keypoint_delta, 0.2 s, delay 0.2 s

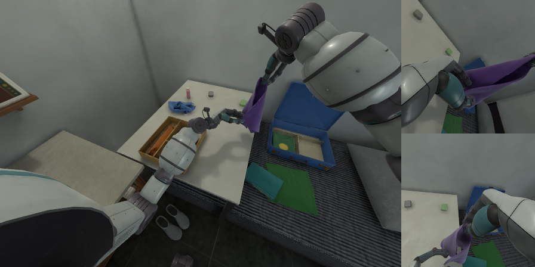R 297 293 583, -17 97 19, 74 -1 67, 0, tips 20 46 154, 29 62 155, 5 60 154. L 221 494 543, 98 6 -20, -18 -20 -96, 32, tips 22 -32 153, 30 -84 155, 6 -84 154. Base. Head 22 49. Camera 689, 0 75 66, 100 0 0

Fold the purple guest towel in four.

R500500500t505533487i499479490m501492496 L510500498499499496501501505t500500500i500500500m500500500 B500500500
